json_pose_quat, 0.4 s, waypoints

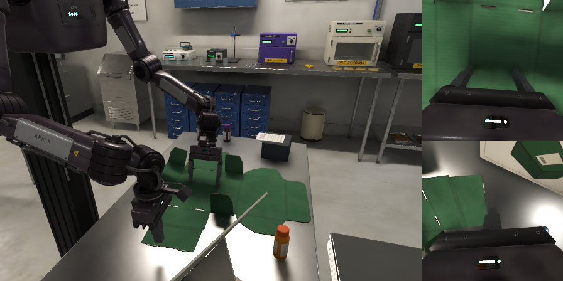R 459 -286 56, 5 0 -100, 2 -100 0, 0. L 477 40 18, 1 -38 -93, -100 -3 0, 91. Base. Camera 718 -722 544, -24 87 -42, 96 26 -1
{"right": {"position": [0.459, -0.286, 0.056], "rotation": [0.000, 1.000, 0.011, 0.026], "gripper": 0.000}, "left": {"position": [0.477, 0.040, 0.018], "rotation": [0.134, 0.704, -0.683, 0.139], "gripper": 0.091}, "base": [0.000, 0.000, 0.000]}

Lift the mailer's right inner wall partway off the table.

{"right": {"position": [0.467, -0.284, 0.020], "rotation": [0.000, 0.999, 0.020, 0.026]}, "left": {"position": [0.473, 0.040, 0.008], "rotation": [0.134, 0.703, -0.685, 0.137]}}
